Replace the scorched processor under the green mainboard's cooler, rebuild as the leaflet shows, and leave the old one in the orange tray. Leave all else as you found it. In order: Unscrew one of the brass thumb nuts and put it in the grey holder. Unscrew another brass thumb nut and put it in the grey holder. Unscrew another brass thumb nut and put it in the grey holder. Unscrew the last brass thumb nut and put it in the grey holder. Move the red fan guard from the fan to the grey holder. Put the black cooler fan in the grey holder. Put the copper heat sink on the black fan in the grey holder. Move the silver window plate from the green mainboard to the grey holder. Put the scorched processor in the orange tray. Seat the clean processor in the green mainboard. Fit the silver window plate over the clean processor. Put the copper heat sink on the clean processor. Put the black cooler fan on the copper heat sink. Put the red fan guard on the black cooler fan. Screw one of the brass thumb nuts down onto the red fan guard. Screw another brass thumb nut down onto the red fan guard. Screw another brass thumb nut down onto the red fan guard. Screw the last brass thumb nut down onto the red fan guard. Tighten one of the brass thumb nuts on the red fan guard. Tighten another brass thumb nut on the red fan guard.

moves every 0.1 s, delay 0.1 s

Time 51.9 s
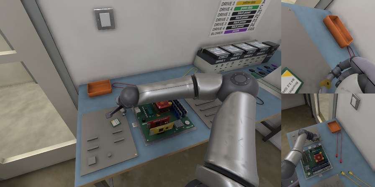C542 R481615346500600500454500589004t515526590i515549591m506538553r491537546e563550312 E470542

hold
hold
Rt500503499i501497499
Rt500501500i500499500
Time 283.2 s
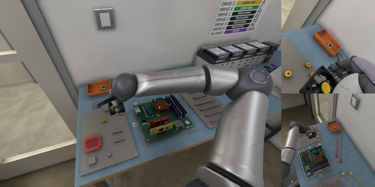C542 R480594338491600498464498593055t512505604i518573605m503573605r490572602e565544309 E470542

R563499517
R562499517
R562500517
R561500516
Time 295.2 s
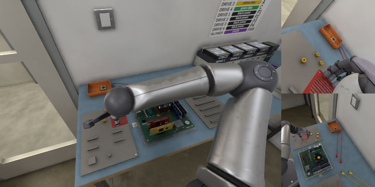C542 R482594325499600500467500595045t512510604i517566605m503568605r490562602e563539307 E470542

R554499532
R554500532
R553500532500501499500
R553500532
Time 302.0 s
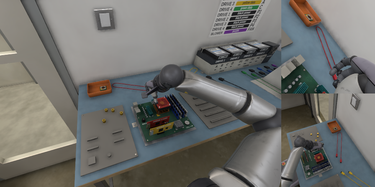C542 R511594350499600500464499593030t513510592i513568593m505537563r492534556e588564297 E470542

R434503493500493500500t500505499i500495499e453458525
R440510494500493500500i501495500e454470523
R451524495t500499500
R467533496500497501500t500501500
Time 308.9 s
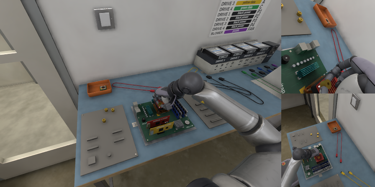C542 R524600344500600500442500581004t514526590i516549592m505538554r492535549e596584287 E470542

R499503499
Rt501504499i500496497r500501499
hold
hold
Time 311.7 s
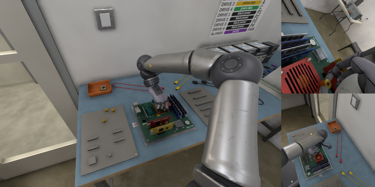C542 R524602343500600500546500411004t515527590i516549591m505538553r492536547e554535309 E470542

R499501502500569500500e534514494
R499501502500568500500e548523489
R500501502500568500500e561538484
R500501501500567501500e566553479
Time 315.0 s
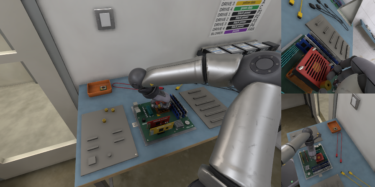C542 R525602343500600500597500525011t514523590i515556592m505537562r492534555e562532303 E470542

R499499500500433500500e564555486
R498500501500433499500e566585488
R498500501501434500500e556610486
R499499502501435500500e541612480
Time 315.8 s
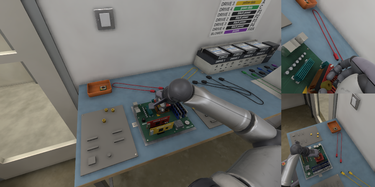C542 R524602344500600499472501596011t514523590i515556592m505537562r492534555e594582290 E470542

R500499501501472500500
R499500500500484500500
hold
hold
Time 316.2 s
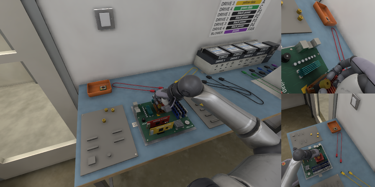C542 R524602344500600500442500582011t514523590i515556592m505537562r492534555e595587286 E470542

R499499500
hold
Rt500503500i500496500
R499500499t500505500i500495500
Ri500495500
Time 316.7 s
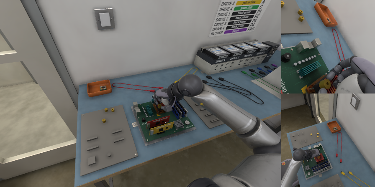C542 R524602344500600500442500581010t514523590i515555592m505537562r492534555e595587286 E470542

Rt500498500i501495500
R499500500500501500500i501495500
Rt501500499i501498499
R499500499500502499500t501505498i501496497m500500498r500500498
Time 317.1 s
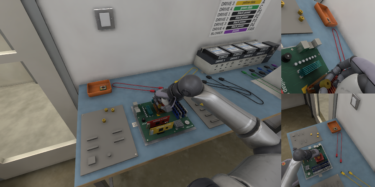C542 R524602344500600500442500581006t514524591i515550593m505537562r492534555e595587286 E470542

R499500499500508499500t501506498i501496497m500500497
R499500499500517500500r500500497
R500499499500529500500t500505498i500494497m500500497
R500499498500540500500t500504499i500496498r500500498
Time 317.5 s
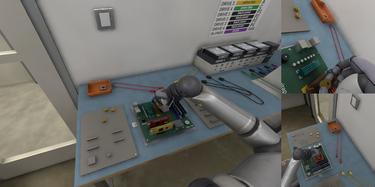C542 R524602344500600500450500587004t515526590i516549591m505537560r492534553e595586287 E470542

R500499498500552500500t501504499i501495498m500500497r500500498
R500499498501560500500t501505498i501494497r500500498
R499500498501565500500t501507498i501493497m500500497r500500498
R499500498501567499500t501507497i501492496r500500498
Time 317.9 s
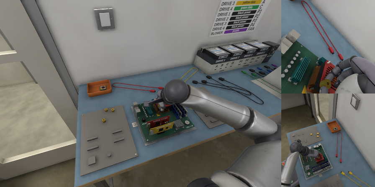C542 R525602343500600499505501600004t514526590i516549591m505537556r492534550e592575293 E470542

R498500498500568500500t501508497i502491496m500500498r500501498
R498500498500568500500t502509496i502491495m500501498e450441525
R498500498500568500500e446441517
R498500498500568499500r500501499e444441508
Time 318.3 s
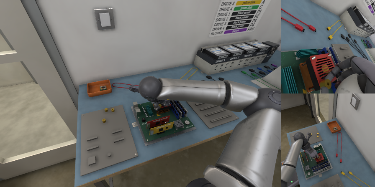C542 R525602343499600500577501564004t514527590i516549591m505537554r492534548e578553304 E470542

R498500499500568499500e443448502
R498499499500568500500e449463500
R498499500501568500500e459477501
R497499500501568501500
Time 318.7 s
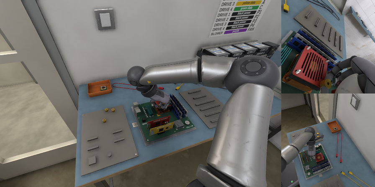C542 R525602342501600500599499486004t514526590i516549591m505538553r492535547e559535306 E470542

R497499501501568501500
R498499501500568501500
R498500501500568501500
R498500501500567501500
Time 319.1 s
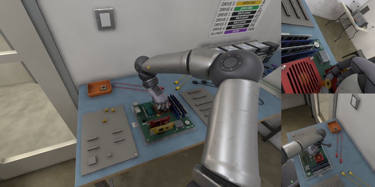C542 R524602342501600500556500417004t514527590i516549591m505538553r492535547e553534308 E470542

R499500502500567501500e535515495
R499500502500568501500e551526491
R500500502500568501500e564539485
R500500501500567501500e568552479
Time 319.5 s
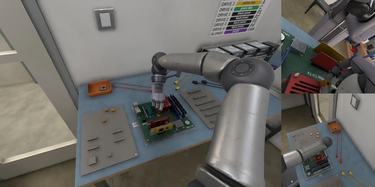C542 R523602343501600500477501403004t514527590i516549591m505538553r492535547e564539307 E470542

R500500501500561501500e561561478
R500500501500553501500e549563478
R500499501501541501500
R500499500501529501500
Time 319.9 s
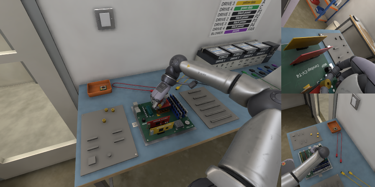C542 R523602343501600499416501445004t514527590i516549591m505538553r492535547e584558300 E470542

R500499500501517501500
hold
hold
hold
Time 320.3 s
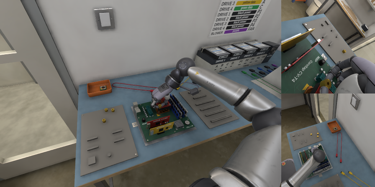C542 R523602344501600500405501469004t514527590i516549591m505538553r492535547e590567296 E470542

Rt502507497i501493497r500501500
R500498499500498500500t501503499i500497499e500503501
R500498499500491500500t500499500i500501500r500499500e496498505
R499498499500482500500t500498500i500502500r500499500
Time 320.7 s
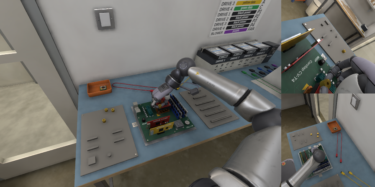C542 R523602344500600500405500468004t514527590i516549592m505538553r492536547e590567296 E470542

R499499499500469500500t500496500i500503499
R499499498500458500500t500495501i500503499
R499499498500447500500t500498500
R498499498500439500500i500502500
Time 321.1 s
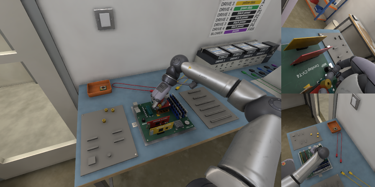C542 R523602343501600500425500434011t514522591i516553591m505538553r492535547e584561301 E470542

R498499498500435500500i499502500m500499504r500499504
R499500498500433500500m500498506r500498505
R500500498500433500500i499501500m500499506r500498505e465483514
R500499498500433500500m500500505r500500504e467475507
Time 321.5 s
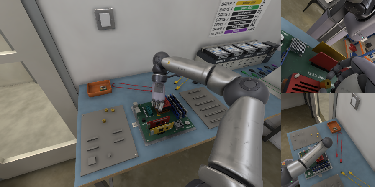C542 R524602343500600501495501400010t514523590i515555591m505536558r492534551e570552310 E470542

R500499498500433500500r500501503e468465499
R500498498500432499500m500500502e474463492
R502499498500432499500
R502499499500433499500m500500501r500500501
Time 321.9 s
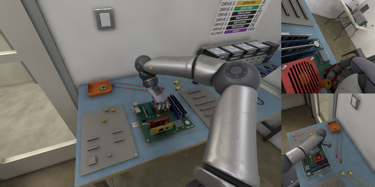C542 R524602343500600501571500429011t514523590i515555591m505536561r492534555e559542311 E470542

R502499500500433500500
R501499500500433500500
R500499499500433500500
R500499500500433499500
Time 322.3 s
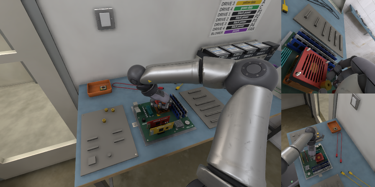C542 R525602343500600500600500505011t514523590i515555591m505536562r492534555e562538307 E470542

R500499500500433500500
R499499501500432500500e555541479
R498499500500432500500e558574481
R497500500500432499500
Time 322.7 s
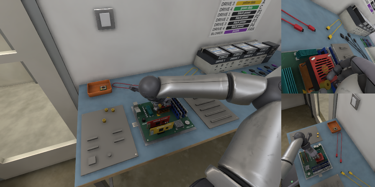C542 R525602343499600499563501577011t514523590i515555591m505536562r492534555e578545300 E470542

R499500501501433499500e539600476
R500499502501434499500
R503500502501441499500e517559471
R501499501501449500500
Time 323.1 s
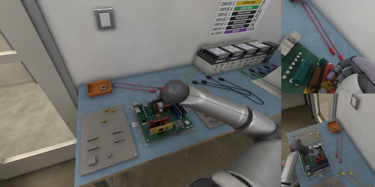C542 R524602343500600499486501599011t514523590i515555591m505536562r492534555e593577292 E470542

R499500500501462500500e506515486
R499499500501474500500
R499499500500485500500
hold
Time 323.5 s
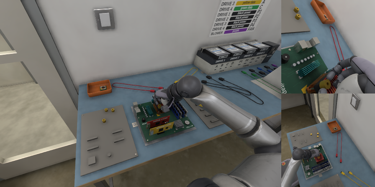C542 R524602344500600500444500583011t514523590i515555591m505536562r492534555e595586286 E470542

hold
hold
R499501500t500504500i500496500
hold
R499501499500501500500t500504500i500495500
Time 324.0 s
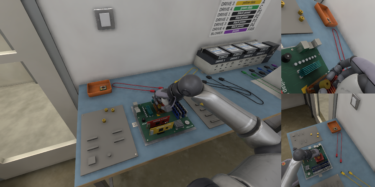C542 R524602344500600500441500581009t514523590i515555591m505536562r492534555e595586286 E470542

Rt500498500i500495500
Ri500495500
R499500500500502499500t500501499i500499499
R500500499500509499500t501506498i501496497m500500498r500500498
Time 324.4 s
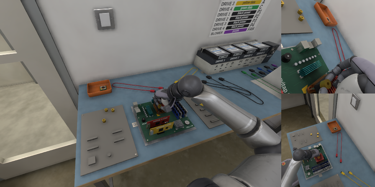C542 R524602344500600500442500582006t514524590i515550592m505536562r492534555e595586286 E470542

R500500499500518500500t501509497i502493496m500500497
R500499499500531500500t501508497i502492496r500500497
R499499499500541500500t501509497i501491496m500500497
R499499498500553500500r500500498
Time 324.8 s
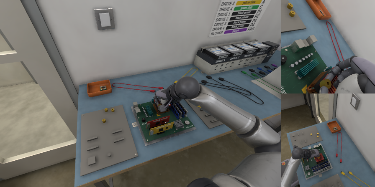C542 R524602344500600499459500591004t514526590i516549591m505536560r492534553e595584287 E470542

R500499498501561500500m500500497r500500498
R500500498501566500500i502491495r500500498
R500500498501567500500m500500497r500500498
R499500498500567500500
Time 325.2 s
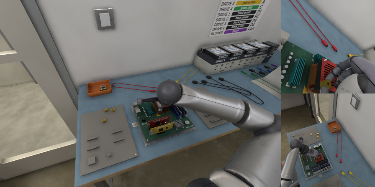C542 R525602343500600499528501596003t514527590i515549591m505537556r492534551e590569296 E470542

R498500498500567500500m500500498r500500498e449442525
R498500498500567499500e446440516
R498500498501568499500e444440507
R498500499501568499500t502509496i501491496m500501499r500501499e444449501
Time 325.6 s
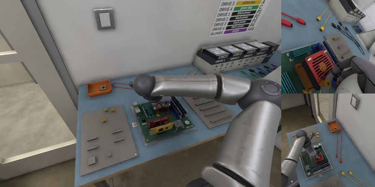C542 R524602343500600499589500545003t514527590i516549591m506537554r492534548e573548306 E470542

R498500499501568500500e449461499
R498499500501568501500e461478501
R498499500501568501500
R498500500501567500500r499501499
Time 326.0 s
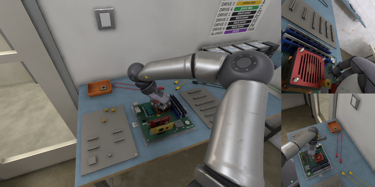C542 R524602342500600500593499463004t514527590i516549591m505538553r492535548e555533306 E470542

R498500501500567500500
R498500501500567500500
R498500501501567501500e524512499
R499500501501567501500e539518495
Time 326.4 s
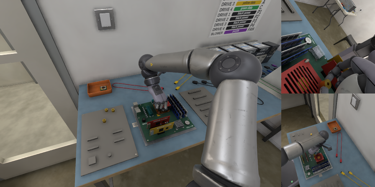C542 R524602343501600500535500406004t514527590i516549592m505538553r491536547e554535308 E470542

R499500501501568501500e555529490
R500500501500568501500e564541485
R500500501500566501500e567553479
R500499501500560501500e559561478
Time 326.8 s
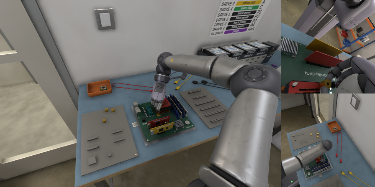C542 R523602343501600501454501411004t514527590i516549592m505538553r491536547e570543305 E470542

R500498501501552501500e547562478
R500497501501539501500
R499497500501527501500
R499497500501515501500
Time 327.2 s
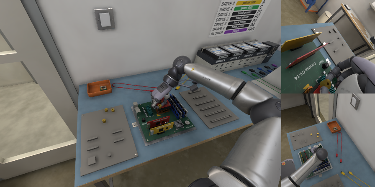C542 R523602343501600499409501458004t514527590i515549592m505538553r491536547e587563298 E470542

hold
hold
hold
Rt502507497i501493496
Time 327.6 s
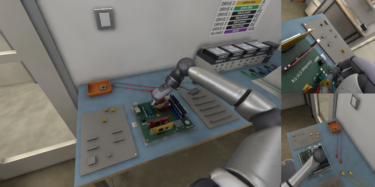C542 R523602344500600500405500470004t514527590i515549592m505538553r491536547e590567296 E470542

R500499499500498500500t500502499i500498499
R499499499500491500500t500499500i500501500e496494504
R499500499500482500500t500498500i500502500
R499500499500469500500t500497500i500503500
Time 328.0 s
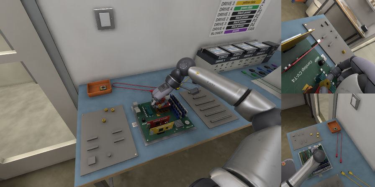C542 R523602344500600500406500467005t514526591i515550592m505538553r491536547e589567297 E470542

R499500499500458500500t500495501i500504500
R499499498500447500500t500497500
R499499498500439500500t500500499i500504499m500500502r500499502
R499499498500435500500t500501499i499502499m500499505r500499504
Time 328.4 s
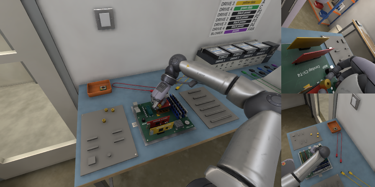C542 R523602343500600500431500428012t514521591i515554592m505538553r491536547e581557303 E470542

R499499498500433500500t500501500m500500505r500499504
R499500498500433500500m500500505r500499505
R499500497500432499500m500500505r501499504e469481508
R500499498500432499500r501499504e470470500
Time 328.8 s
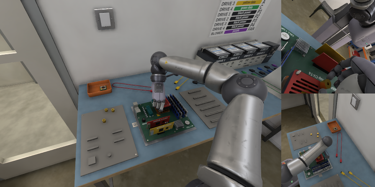C542 R524602343500600500505500400011t514522591i514556591m505537558r491535551e566550311 E470542

R500498498500433499500e472459490
R501498499500433500500e476456483
R502499499500433500500e490466481
R503499499500433500500
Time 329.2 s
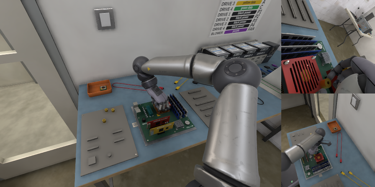C542 R524602343500600500577500437011t514523591i514556591m505537562r492534555e556537309 E470542

R502499499500433500500
R501499500500433500500
R500499500500432499500e543512484
R500499500500432499500
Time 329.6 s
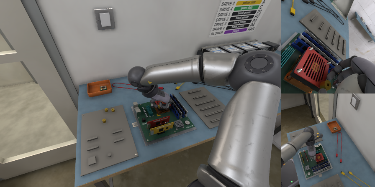C542 R525602343500600500599500515011t514523591i514556591m505537562r492534555e562533303 E470542

R499499500500433500500e564553486
R498499501500434500500e567585488
R498499501501435500500e556612488
R499500502501435500500e540612481
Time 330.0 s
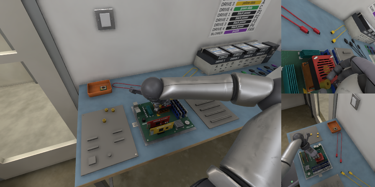C542 R524602343499600499555501583011t514523591i514556591m505537562r492534555e583549298 E470542

R500500501501436499500e526591473
R502500501501441499500e516559472
R502499501501448499500
R501499501501460500500
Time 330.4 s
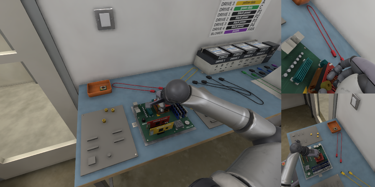C542 R524602343500600499480501598011t514523591i514556591m505537562r492534555e594582290 E470542

R499499501501472500500
R498500500501484500500
R498500500500493500500
hold
